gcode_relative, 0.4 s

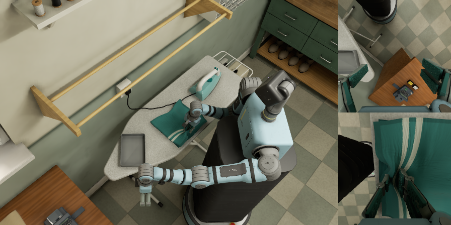R 290 -228 906, 5 1 -100, 71 -71 3, 20. L 552 212 1078, 0 0 -100, 0 100 0, 120. Camera 568 733 2571, -8 -54 -84, -100 4 7

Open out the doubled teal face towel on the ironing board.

T1 G91 G1 X0.1 Y-0.4 Z-0.5 A-0.1 B0.3 C-0.1 S5.5
